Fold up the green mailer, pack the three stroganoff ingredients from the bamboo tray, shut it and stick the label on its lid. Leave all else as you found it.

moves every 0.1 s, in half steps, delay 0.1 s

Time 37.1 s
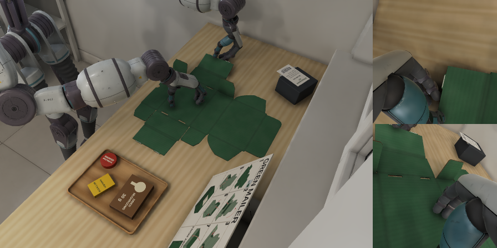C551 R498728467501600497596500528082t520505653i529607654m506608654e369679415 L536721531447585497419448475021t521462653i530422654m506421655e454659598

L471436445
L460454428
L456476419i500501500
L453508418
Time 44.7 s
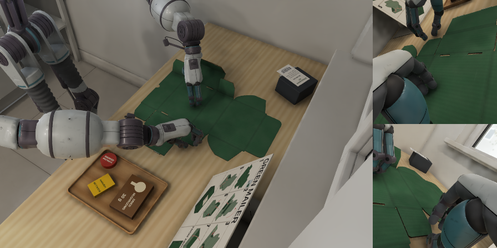C551 R501727416541590513586457528017t520541652i530578655m506578655e349663385 L504728476503600500482500598081t520494652i529392654m505394654e444668598

R518498536 L500540504i501501501m500499501
R519498522t503492502 Lt502496501
R516498512 Lm500499500
R512496508t507498501 Lt502497500i501500500
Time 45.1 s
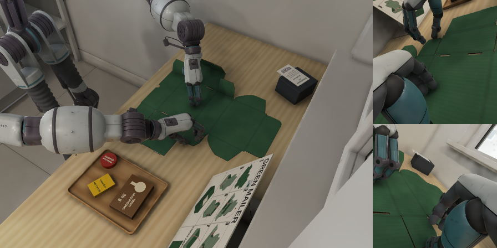C551 R503726421540591513586458528024t517533654i530578655m506578655e351666388 L504728476504600500482500598082t520494653i529392654m506393654e444668599

R507492506
R504488505t509502500
R504480505t510504500 Lt501497501
R503474507t510506500
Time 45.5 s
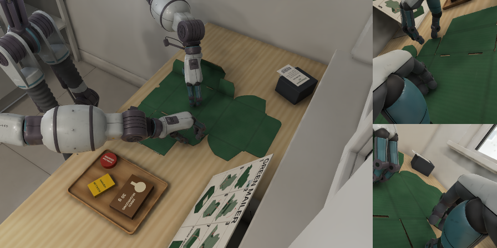C551 R503724421540591513586458529027t517531654i530578655m506578655e350666387 L504728476504600500482500598082t521495652i529392654m506393654e444668599

R505468511t510507500
R507466516t510507499
R512466523t510507499
R517468528t510506499
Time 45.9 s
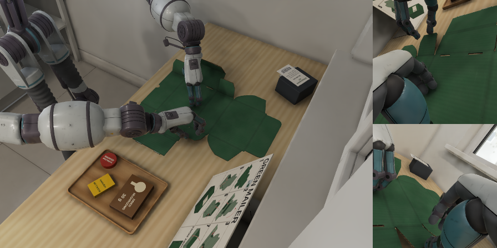C551 R503717423541590513586457529022t520536654i530578655m506578655e350666387 L504728476504600500482500598082t521495653i529393654m506393654e444668598

R514480522t510505499
Rt509503499 Lm500499500
hold
Rt505498501
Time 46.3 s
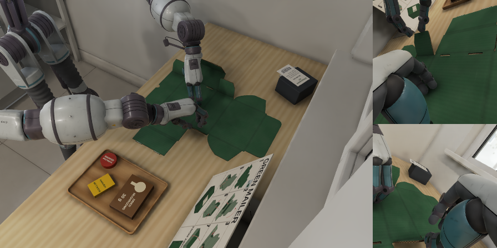C551 R505713426541590513586457529015t525543652i530578655m506578655e351667388 L504728476504600501482500598082t521495653i529392654m506393654e444668598

Rt504496501
R504504500t503495502
R497500488t503494502
R489496474t502494502
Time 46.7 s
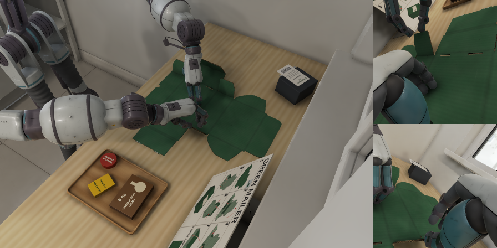C551 R504713426541590513586457528017t525541653i530578655m506578655e350666388 L504728476504600501482500598082t521495653i530392654m506392654e444668598

R484510463t500496501
R482532460t497499500
R487554471t495501499
R495558485
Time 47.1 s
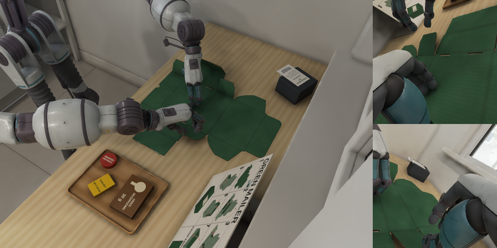C551 R500716419541590513586457528021t525536654i530578655m506578655e346663384 L504728476504600501482500598082t521495653i530392654m506392654e444668598

R508542503
R516520517
R523486527
R523462533
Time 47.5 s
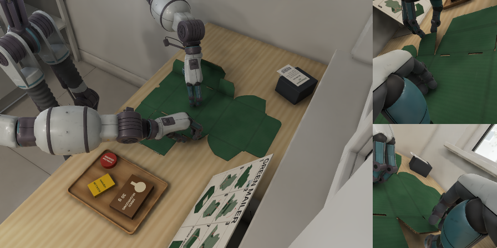C551 R501722420541590513586457528020t522538653i530578655m506578655e348665386 L504728476504600501482500598082t521495653i530392654m506392654e444668598

R528448540
R532454547
R540468557t500501500
R543486564
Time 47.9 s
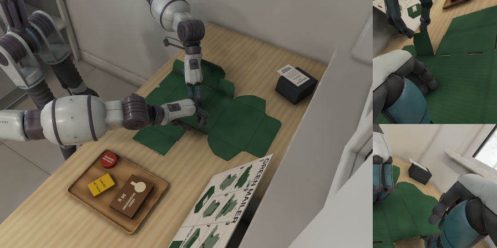C551 R506712429541590513586457528021t521537653i530578655m506578655e353668391 L504728476504600501482500598082t521495653i530392654m506392654e444668598

R546508565
R542528560
R535546550
R528556538
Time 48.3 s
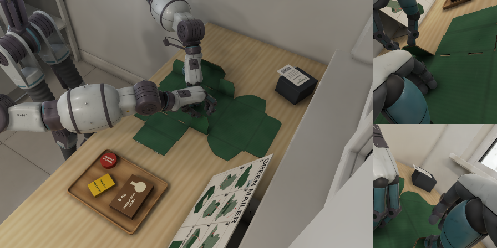C551 R515713442541590513586457528020t521538653i530578655m506578655e362674401 L504728476504600501482500598082t521495653i530392654m506392654e444668598

R519556522
R512548512t501500500
R506530504
R504510498
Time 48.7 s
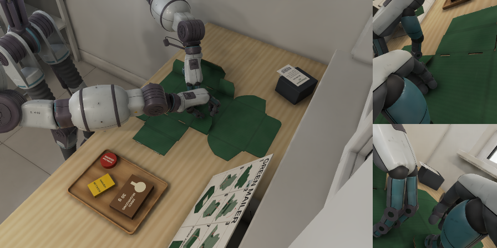C551 R518723447541590513586457528019t521539653i530578655m506578655e364676405 L504728476504600501482500598082t521495653i530392654m506392654e444668598

R495464485
R485422472
R473404448t500499500
R457420438
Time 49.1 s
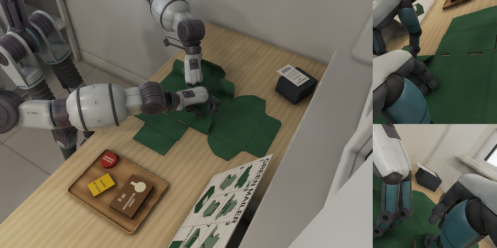C551 R515712443541590513586457528019t522538653i530578655m506578655e360673399 L504728476504600500482500598082t521495653i530392654m506392654e444668598

R431464452
R406508485
R391538511
R391542520
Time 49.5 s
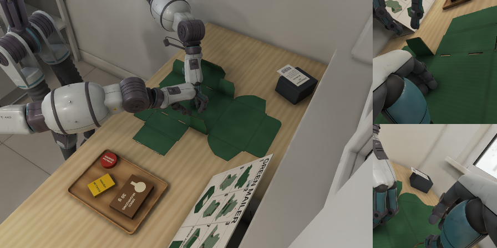C551 R499706435541590513586457528020t522538653i530578655m506578655e342671392 L504728476503600500482500598083t521495653i530392654m506392654e444668598

R391544521
R391546521
R389546520
R391546520
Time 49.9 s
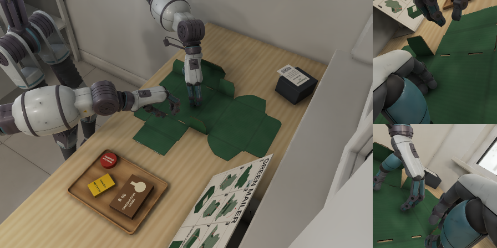C551 R475714440541590513586457528020t522538653i530578655m506578655e319672393 L504728476503600500482500598083t521495653i530392654m506392654e444668598

R398546521
R409548521
R444548518
R482544510
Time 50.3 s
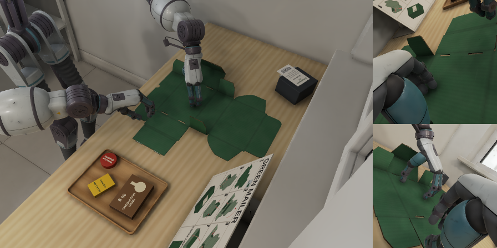C551 R454723444541590513586457528020t522538653i530578655m506578655e302671396 L504728476504600501482500598083t521495653i530392654m506392654e444668598

R505528502
R506514499
R504510500t499498501
hold
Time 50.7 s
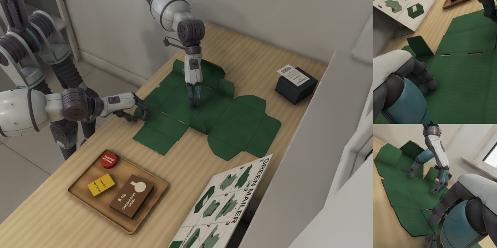C551 R453726445541590513586457528018t522540652i530578655m506578655e302671396 L504728476504600501482500598082t521495653i530392654m506392654e444668598

R507508501
R519504513t500496501 L499544507
R530502528t500496501 L499548507
R533500529t500496501
